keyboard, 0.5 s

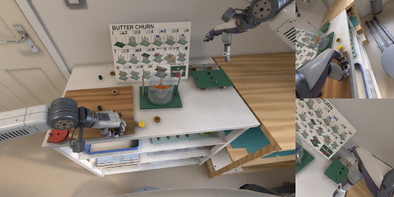R 286 300 510, 0 100 0, -23 0 97, 96, tips 15 -33 110, 21 126 111, 4 126 112, -12 126 109, -30 122 88. L -135 508 231, 0 100 0, -91 0 -41, 15, tips 16 -33 124, 24 -63 125, 6 -63 124, -9 -40 60, -21 -39 54. Base. Head -6 51. Camera 532, 0 77 64, 100 0 0

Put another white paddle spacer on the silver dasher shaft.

L> d4 r24 w5 x13 thumb -1 9 2 index 1 -4 1 middle 0 -5 2 ring -1 -2 0 little -1 -1 -2
